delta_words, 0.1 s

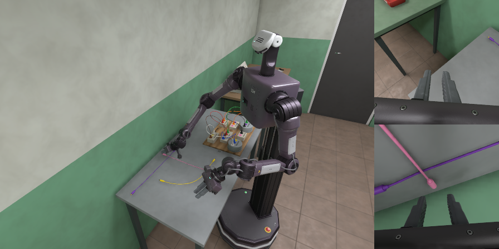R -216 1045 1204, -62 68 40, -67 -18 -72, 36. L 15 824 633, -71 68 -18, -24 1 97, 19. Base. Camera 1095, -2 56 83, 100 4 0

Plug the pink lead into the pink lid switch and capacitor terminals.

R down 4 near 1 tipaway 7 ccw 7 tipright 1 B500500500
